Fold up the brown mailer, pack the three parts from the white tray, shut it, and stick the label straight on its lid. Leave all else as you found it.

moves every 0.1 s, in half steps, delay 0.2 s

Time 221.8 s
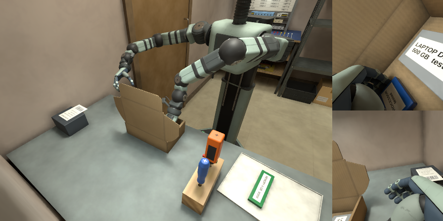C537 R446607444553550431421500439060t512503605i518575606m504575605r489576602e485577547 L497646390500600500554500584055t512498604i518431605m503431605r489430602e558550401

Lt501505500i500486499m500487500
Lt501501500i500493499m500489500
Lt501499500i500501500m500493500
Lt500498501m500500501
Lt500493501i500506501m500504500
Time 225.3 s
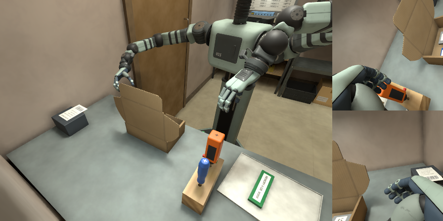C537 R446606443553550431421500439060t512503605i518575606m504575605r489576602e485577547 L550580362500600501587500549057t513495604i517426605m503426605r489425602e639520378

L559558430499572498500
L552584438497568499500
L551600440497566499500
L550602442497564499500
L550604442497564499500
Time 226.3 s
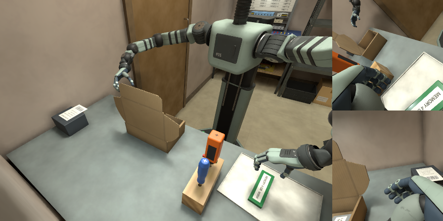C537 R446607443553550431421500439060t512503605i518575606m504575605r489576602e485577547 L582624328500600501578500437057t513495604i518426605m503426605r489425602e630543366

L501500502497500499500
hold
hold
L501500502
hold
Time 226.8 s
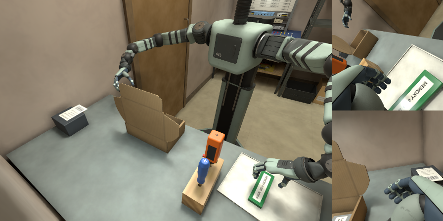C537 R446606443553550431421500439060t512503605i518575606m504575605r489576602e485577547 L583631327500600500575500434057t513495604i518426605m503426605r489425602e626549365

hold
L501498504
hold
hold
hold
L502532503
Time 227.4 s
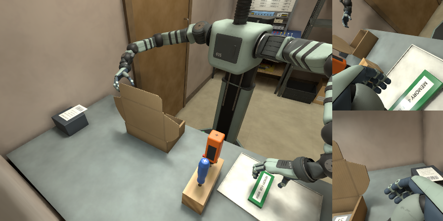C537 R446606443553550431421500439060t512503605i518575606m504575605r489576602e485577547 L583632327500600500576500435057t513495604i518426605m503426605r489425602e626549365

L502560503501502502500
L504556502
L503538501
L501528502
L501522504
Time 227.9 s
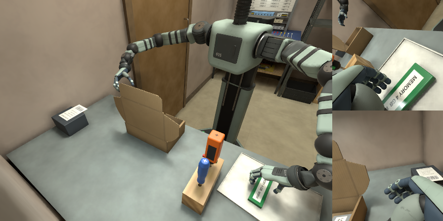C537 R446607443553550431421500439060t512503605i518575606m504575605r489576602e485577547 L583642327500600501575501434057t513495604i518426605m503426605r489425602e624556364

L501512504
hold
hold
hold
Lt500497500i500502500m500501500r500501500
Lt500494500i500505500m500505500r500504500
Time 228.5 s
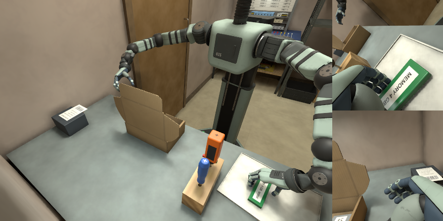C537 R446606443553550431421500439060t512503605i518575606m504575605r489576602e485577547 L583645327500600500575500434057t513496604i517426605m503427605r489425602e623559364

hold
Li500505500r500505500
Lt500494500i500505500m500505500r500505500
Lt500494500i500505500m500505500r500505500
Lt500493500i500505500m500505500r500505500
Li500505500m500505500r500505500
Li500505500m500505500r500506500
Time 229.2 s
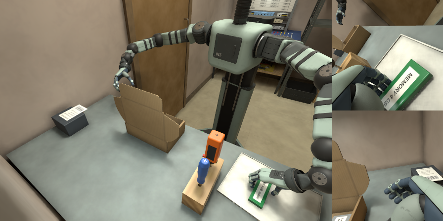C537 R446606443553550431421500439060t512503605i518575606m504575605r489576602e485577547 L583645327500600500575501434051t513494604i518430605m503431605r489433603e623559364

Lt500494500m500505500r500506500
Lt500494500i500505500m500505500r500506500
Lt500498500m500505500r500501499
Lm500505500
Li500505500m500505500
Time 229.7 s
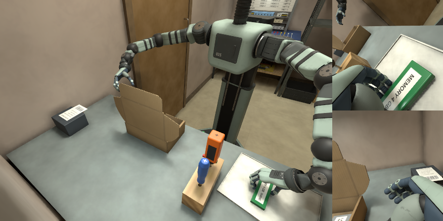C537 R446606443553550431421500439060t512503605i518575606m504575605r489576602e485577547 L583645327500600500575501434046t513493604i518431605m503438605r489440603e623559364

Lt500498500m501500500
Li500505500
Li500505500m500499500
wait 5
Lt500493500i500503499m500501499
Lt501485499i500507499m500504499r500501500
Lt501478497i500512498m500506498r500502500
Lt501478497r500503500
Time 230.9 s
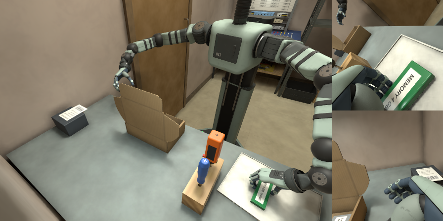C537 R446606443553550431421500439060t512503605i518575606m504575605r489576602e485577547 L583645327499600501575501434045t512493604i518433605m503439605r489439602e623559364

Lt501477497m500509498
Lr501504499
L502502503i500507499
L502482503t501477496m501509498
L502454503
L499412503500498500500
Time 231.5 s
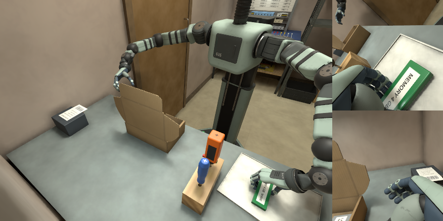C537 R446606443553550431421500439060t512503605i518575606m504575605r489576602e485577547 L583645327500600500575500434039t513490604i518438605m503439605r490440602e623559364

L498384508500496500500
L488374521500486500500
L476380536500476500500e549438522
L464388547500466500500
L458394556502458499500
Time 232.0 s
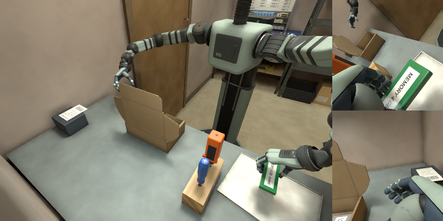C537 R446606443553550431421500439060t512503605i518575606m504575605r489576602e485577547 L581619330500600500580500440039t514490605i518438605m504439606r490440602e630542367

L454394561502454499500
L451396563501452502500
L447404568501448502500
L442414574503446501500
L432426578503444501500
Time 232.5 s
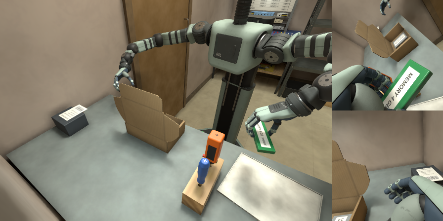C537 R446606443553550431421500439060t512503605i518575606m504575605r489576602e485577547 L569593343500600500596500473039t514490605i518438605m504439606r490440602e647535374

L424440579503446501500t499478496m500510497r500504499
L408462575501460502500e430440507
L398488568501476502500e406446504
L395518563503484501500e393458503
L402542558503488501500e389474504
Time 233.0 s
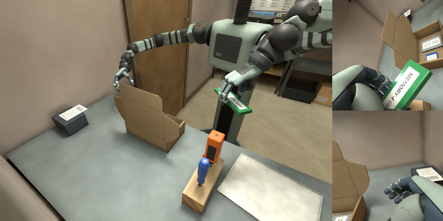C537 R446606443553550431421500439060t512503605i518575606m504575605r489576602e485577547 L546575365500600500598500522039t514490605i518438605m503439605r490440602e641523377

L408562553501488502500e387492502
L414574552499488503500e386506503
L419580548501490502500t498478496
L418582547501490502500
L416582548500490500500
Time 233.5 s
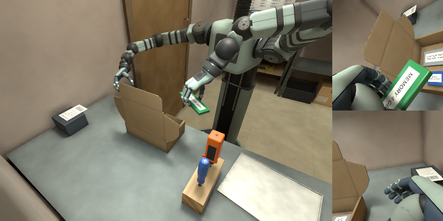C537 R446607443553550431421500439060t512503605i518575606m504575605r489576602e485577547 L522588379500600500595500532039t514490605i518438605m503439605r490440602e611517379

L418580547500488500500
L418580547499488503500
L420580546499490503500
L427576538500492500500
L438568530500494500500
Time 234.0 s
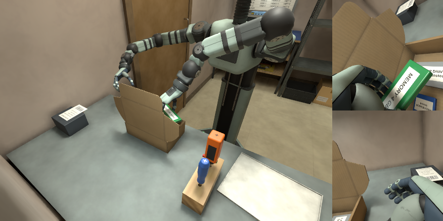C537 R446607444553550431421500439060t512503605i518575606m504575605r489576602e485577547 L497613393500600501591499542039t513490604i518438605m503439606r490440602e580526387

L465540517e458548524
L492510503
L502498496499498503500
hold
hold
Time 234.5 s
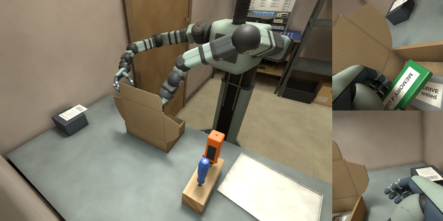C537 R446607443553550431421500439060t512503605i518575606m504575605r489576602e485577547 L485625399500600501589499546039t513490604i518438605m503439606r490440602e565538395

L503498501
hold
L503516498
L502552499t497478496
L502572499
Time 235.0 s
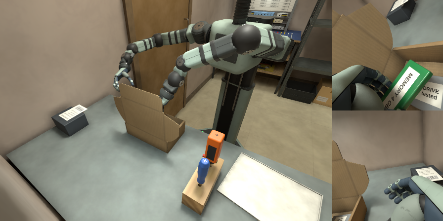C537 R446607444553550431421500439060t512503605i518575606m504575605r489576602e485577547 L485625399500600501589500546039t513490604i518438605m503439606r490440602e565539395

L502570499
L503554501
L503534501
L503516501
hold
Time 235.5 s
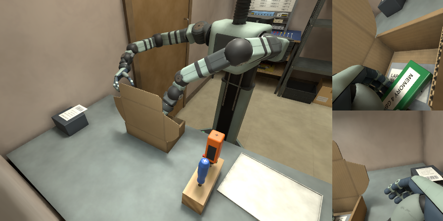C537 R446607443553550431421500439060t512503605i518575606m504575605r489576602e485577547 L485641399500600501589500546039t512490604i518438605m503439606r490439602e561549396

L506502501
hold
hold
L503498501500500500500t500478496
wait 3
Lt500486498i500504499m500506498r500503500
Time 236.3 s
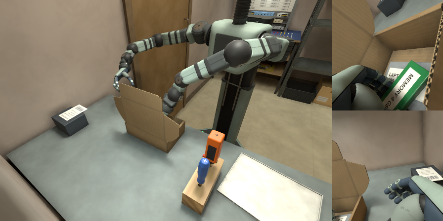C537 R446607443553550431421500439060t512503605i518575606m504575605r489576602e485577547 L485643399500600500589500546039t512490604i518438605m503439605r490439602e561551396

L504500499t500498500i500501500m500501500r500501500
Lt500501500i500499500m500499500r500499500
hold
Lt499500500i500499500m500499500r500498500
Li500499500m500498500
Lt500503500i500496500m500495500r500496500
L503500501t500506500i500491500m500488500r500489500
Lt500506500i500491500m500485500r500489500
L503500501t500502500m500486500r500492500
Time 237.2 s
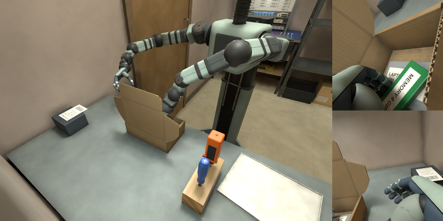C537 R446607444553550431421500439060t512503605i518575606m504575605r489576602e485577547 L485643399500600500589500546046t512494605i518434605m503436605r489436602e561550396

Lt501499500i500497500m500490499
Lt501498500
hold
Lm500503501
R507494500502496506500 L503492501t500499500m500506501
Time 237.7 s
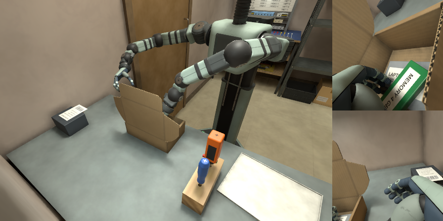C537 R446607443553550431421500439060t512503605i518575606m504575605r489576602e485577547 L485643399500600500589500546061t513497605i518427605m503419604r489426602e561551396

R518486495508486522500 L503478501m500506501
R528480491511474536500 L504454499
R534476489512468543500 L512418499
R536474489515466546500 L528396498
R536472489515464546500 L555398496
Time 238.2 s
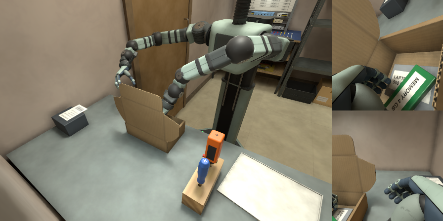C537 R448605443551560439428492431060t512503605i518575606m504575605r489576602e484574546 L485638399500600500589500546058t513496605i518426605m503425605r489426602e562547396

R538474488515464546500 L580410496
R540474487515464546500 L594422496497502502500e579436463
R538474488516464547500 L603430497496506508500
R538476488516464547500 L608434498495508511500
R541476489515466546500e491478472 L609436503493508515500
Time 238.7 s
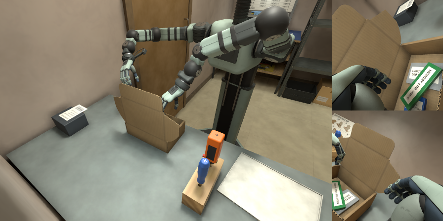C537 R457599441535586463462477410060t512503605i518575606m504575605r489576602e481566541 L501613398498600499589502546057t513496605i518426605m503425605r489426602e577526389

R539476490515466546500e491480470 L609438503491508516500
R533480492513470540500 L593448504493508515500
R519488496506484520500 L550474502
L514494500
R497502499500500500500
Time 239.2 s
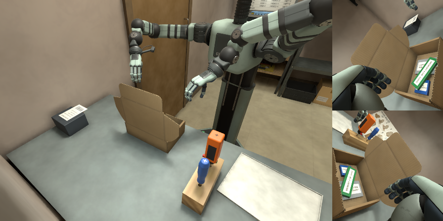C537 R466593439501598483504483402060t512503605i518575606m504575605r489576602e479560535 L529595398483598493591518538057t513496605i518426605m503425605r489426602e607515381

hold
hold
hold
hold
R503498501 L504498499
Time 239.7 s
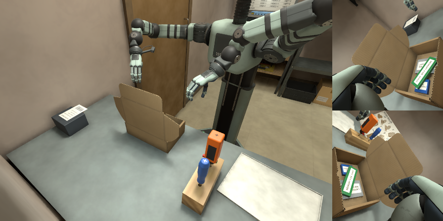C537 R466594439501599483504483402060t512503605i518575606m504575605r489576602e479559535 L529595398484599494591517538057t513496605i518426605m503425605r489426602e609514381

L504498499
hold
hold
B500499502
L503498501 B500492513
B501481530
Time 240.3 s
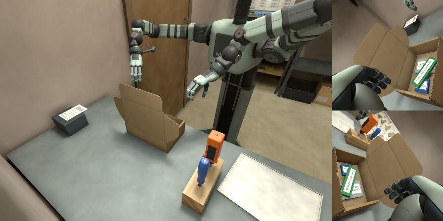C537 R466594439501599483504483402060t512503605i518575606m504575605r489576602e479559535 L530595398484599494591517538057t513496605i518426605m503425605r489426602e609514380

B501470547
B502463557
B502461561
B502464558
B501470548
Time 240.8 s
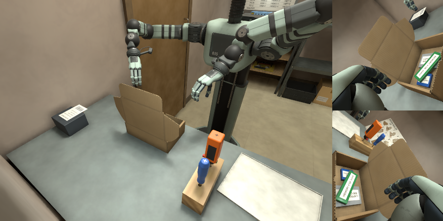C537 R466594431503599483514483403060t512503605i518575606m504575605r489576602e466559527 L534595398485599492586517547057t513496605i518426605m503425605r489426602e615514391

B501480532
B500492513
hold
hold
hold
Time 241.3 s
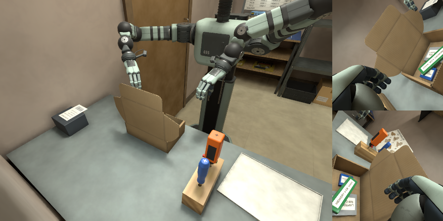C537 R466594421506599484531483406060t512503605i518575606m504575605r489576602e452559516 L538595399487599489577517562057t513496605i518426605m503425605r489426602e620515404

hold
hold
hold
hold
hold
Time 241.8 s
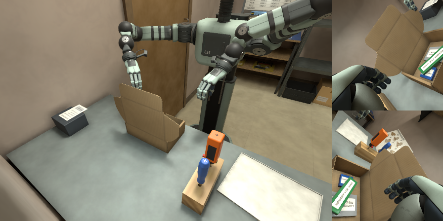C537 R466594421506599484531483406060t512503605i518575606m504575605r489576602e453559517 L539595399487599489577517561057t513496605i518426605m503425605r489426602e620514404

E491498
E467493
E438487
E418482
E418482
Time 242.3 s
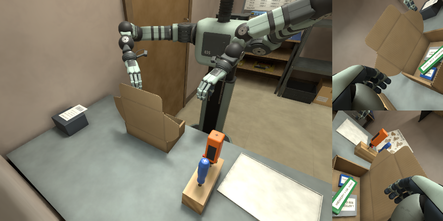C537 R466594421506599484531483406060t512503605i518575606m504575605r489576602e453559517 L539595399487599489577517561057t513496605i518426605m503425605r489426602e620514404

E441487
hold
hold
hold
hold
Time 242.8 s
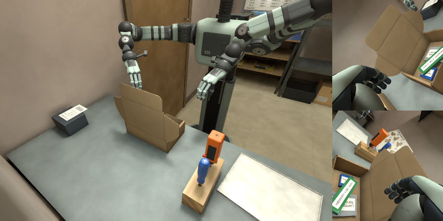C537 R466594421506599484531483406060t512503605i518575606m504575605r489576602e453559517 L539595399487599489577517561057t513496605i518426605m503425605r489426602e620514404

hold
hold
R509476486499522490500i500501500m500499500r500499500 L490496468514496512500t500499500i500502500m500501500r500501500
R518454473500546479500t500501500 L480492434530492524500t500496500i500505500m500505500r500504500
R524446464498552474500t501509500i500496500m500497500 L483492416535490530500t500492500i500506500m500508500r500508500
R527446462498554474500t500502500i500498500m500499500 L481494414534492531500t500495500i500505500m500505500r500505500
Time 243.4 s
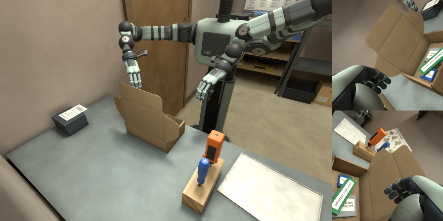C537 R466593420506598484528483406060t512503605i518575606m504575605r489576602e453559516 L538595399486599491577517562057t513496605i518426605m503425605r489426602e623517402

R530444459498554474500t500506500i500497500m500498500 L475494422533492530500t500496500i500505500m500505500r500505500
R535444452498552474500t500497500i500501500m500501500e515476430 L469492428534490528500t500496500i500505500m500504500r500504500
R547446438500544479500e525458415 L462494437533490530500m500504500
R559448422499536482500e538434408 L453496445533490530500t500499500i500501500m500501500
R562454411499528487500e551432405 L441500456535490530500t500493499i500504499m500503499
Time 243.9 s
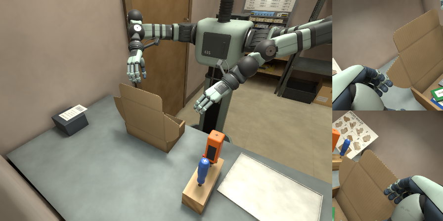C537 R475577408521595475471481406052t513508605i518573606m504573605r489575602e455553505 L529593376458588522565513574042t513488605i518435605m503434605r489434602e633533396

R549464409500522492500 L431500469534490531500t500498500i499500500m500501500
R509484406499512496500 L423502478533490530500t500494500i500503500m500502500
R470502408499504499500 L423502484530492527500t500502500i500498500m500499500
R467506446 L448502493520496517500i500499500m500499500
R487502485
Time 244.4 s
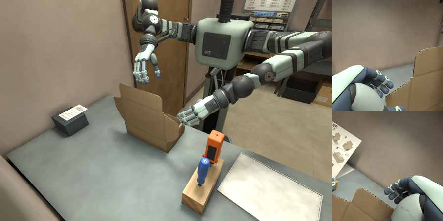C537 R487567386525592470448486416057t513505605i518574606m504574605r489575602e468539481 L514593365435565540556505582034t513483604i517438605m503437605r489436602e621544390

L503494506499498501500
hold
hold
hold
R497502500
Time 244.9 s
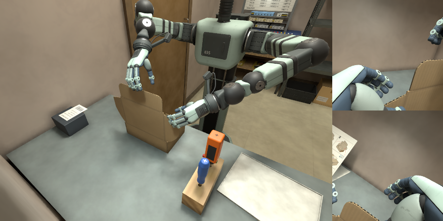C537 R483568376525592469447486416057t513505605i518574606m504574605r489575602e471539476 L505592364428553545553501585036t513485604i517437605m503436605r489436602e617548389

L497500503
L494500503
hold
hold
hold
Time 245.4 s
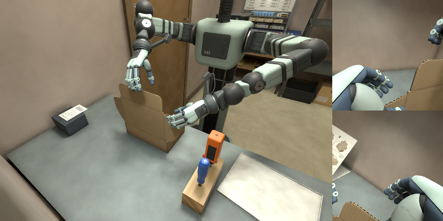C537 R482568375525592470447486416057t513505605i518574606m504574605r489575602e471539476 L504593364428553545553501585036t513485604i517437605m503436605r489436602e616548389

L485510511t500497500i500502500m500503500r500503500
R501500501 L469520520t500495500i500504500m500505500r500505500
R500502500 L463524525r500505500
L466522523501500499500t500496500i500504500m500505500r500505500
R501500501 L475516517t500497500i500504500m500505500r500505500
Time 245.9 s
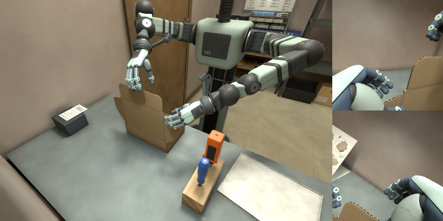C537 R483568375525592469447486416057t513505605i518574606m504574605r489575602e471539476 L502595365428553545553501585034t513484604i517438605m503438605r489437602e613549389

R501500501 L485510511t500497500i500504500m500505500r500505500
R501500501 L495504507t500496500i500504500m500505500r500505500
R501500501 Li500504500m500505500r500505500
R501502499 Lt500496500i500504500m500505500r500505500
L501498501t500496500i500504500m500505500r500505500
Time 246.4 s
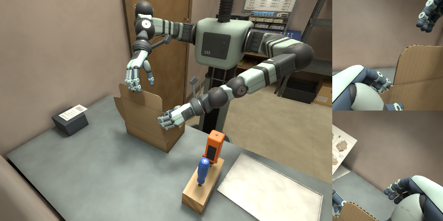C537 R482569375525592469447486416057t513505605i518574606m504574605r489575602e471539476 L494600369429553545553500585020t513478604i517445605m503446605r489446602e607552389

Lt500496500i500504500m500505500r500505500
R501500501 Lt499496500i500504500m500505500r500506500
R501502501 Lt499496500i500504500m500505500r500506500
R501502501 L500498503t500496500i500504500m500505500
L497502497506500497500t500495500i500504500
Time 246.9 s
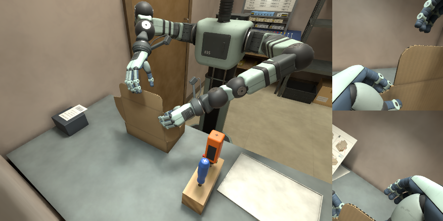C537 R482569374525592469447486416057t513505605i518574606m504574605r489575602e472540475 L495600369428553545553500585008t513472604i517451605m503454605r489454602e607552389

R501500501 L495506491512500495500t501500500i500505500m500501499
R500502500 L489510485516500491500t500495498i500503499m500502498r500502499
R500504500 L487514482518500487500t501484493i500507496m501506497r501503498
R500514500 L491508487513500491500t502473488i499511494m501508497r501504498
R503526500 Lt502471486i499512494m501509496r501504498
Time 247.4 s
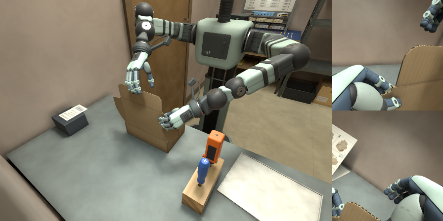C537 R482570374525592469447486416057t513505605i518574606m504574605r489575602e472540475 L493601367430552549553492584001t513471605i517457605m503457605r489457603e604552390

R504530502 Lt502473486
R506526503 Lm500509495
R505522506
R507518510 Lt502474487i501512494
R508508515499502501500
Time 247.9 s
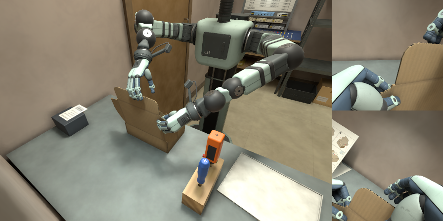C537 R483576373525592469447486416057t513505605i518574606m504574605r489575602e471543475 L492601365433552552553485583000t514468604i516458604m505458605r490458602e600552390

R512500519497500503500e490514509
R515498522494500503500
R514500525494500503500
R516502526494500503500 L503504503
R518508529494500505500
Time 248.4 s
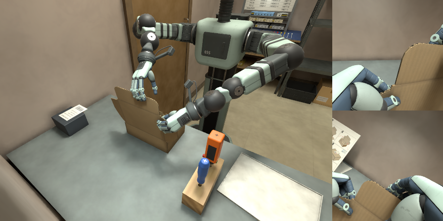C537 R485578376524592468447484417057t513505605i518575606m504574605r489575602e468546478 L492601365433552552553485583000t514468604i514458604m505458605r490458602e600552390

R521514532494500505500i500497500m500498500
R521522532493500504500 Lt501472486i502510495
R518532529493500504500r500497501
R517538528494498505500i500496500m500496500
R516544523494498505500m499495500r500496501
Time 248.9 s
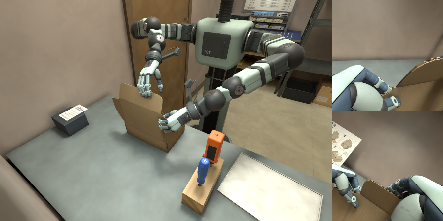C537 R489580383519590461448476418059t513505605i518576605m504577605r489577602e463549484 L492601366433552553553485583000t513470604i515460603m505459605r490458602e600552390

R512548519494500505500r500495500
R506548513494500505500r500495500e490536509
R504550507494500505500i500501500m499496500r500495500e494538511
R501548504496500504500e495536510
R499540501497500503500m500497500e497530508 Le499506501
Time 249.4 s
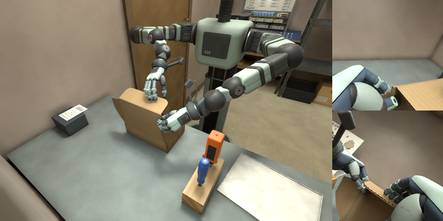C537 R493589389514587452450465421056t513505605i518572605m503575605r490576602e460556489 L492601365433552552553485583000t513469604i515460603m505459605r490458602e600552390

R500528500499500501500i500501500r499494500
Rm500501500
Rm500503500
hold
hold
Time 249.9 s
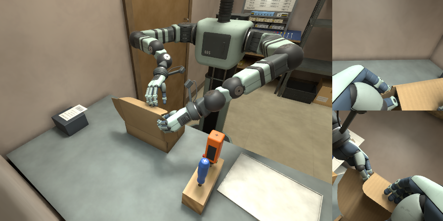C537 R493596389511585449451460423055t513505605i518574605m503571605r490575602e459561491 L492601365433552552553485583000t513469604i515459603m505459605r490458602e600553390

hold
R500490503504500496500t500502500i500497500m500496500r500495500 L500500500t500485494i501506497m499504498r500502499
R500472503510500493500t500505500i500493500m500493500r500494500 L500498500t501500500i500501500m500501500r500501500
R499460496510500493500t500508500i500490500m500495500r500494500 L501494501t500501500i500499500m500499500r500499500
R497456494510500493500t500509500i500495500m500495500r499495500 L501490501
R493450507507500493500t500503500i500496500m500495500r500495501 Lt500500499i500499500m500499500r500498500
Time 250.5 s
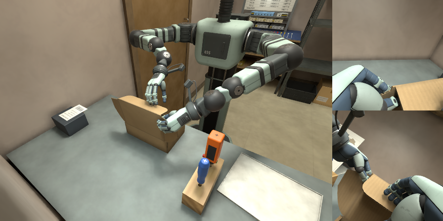C537 R493593389513586451450463421052t513506605i518571605m503571605r490571602e459559490 L492601365433552552553485583000t513470604i515459603m504458605r489458602e600552390

R488446522506502495500t500503500 Li500498500m500499500r500498500
R480448540499510496500t500503500i500496500m500499500r500499500 L504494504499500501500t500503500i499495501m501495500r500495500
R474454551492524494500t500508498i500494499m500498499r500499500e490484528 L507494505496500501500t500507500i500489501m500489500r500488500
R464472544483540494500t500501500i500501500m501500500 L510496508493500504500t500510500i501486501m500486500r500491500
R455492531478552493500i500502500e503484500 L512496510490500507500t500510500i501486501m499486500r500489500
